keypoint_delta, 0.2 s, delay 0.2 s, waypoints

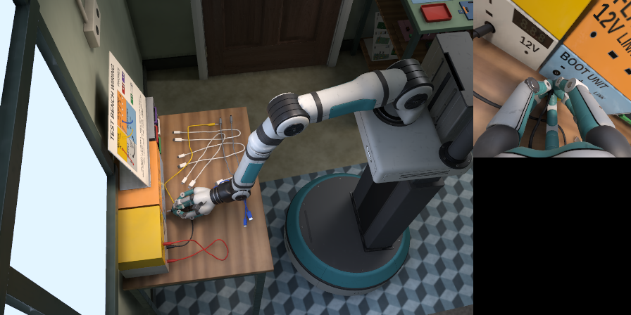R -222 1541 667, -90 42 -13, -1 28 96, 7, tips 0 -9 146, 9 -2 146, 5 9 146, -8 12 145, -12 -5 146. Base. Camera 2360, 0 87 50, 100 0 0

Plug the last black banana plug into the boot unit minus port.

R501499500500504506500500493t500511493i483505489m489484488r509486490l516506490 B499500500
